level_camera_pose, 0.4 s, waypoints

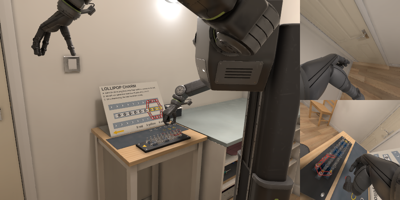R 118 406 1105, 4 100 -3, -87 2 -49, 6, tips 14 26 90, 15 53 92, 5 37 62, -8 34 55, -18 33 50. L -281 5 636, 0 100 0, 100 0 -8, 81, tips 13 10 103, 18 -89 104, 3 -89 105, -11 -90 102, -24 -88 86. Base. Camera 466, 0 23 97, 100 -1 0
R529602526504600497413502451006t500500500i500500500m500500500r500500500l500500500 L430501409500600500600500492081t500500500i500500500m500500500r500500500l500500500 B500500500

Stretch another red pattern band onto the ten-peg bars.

R524604530506600496445500417007t501501500m500499499l500500499
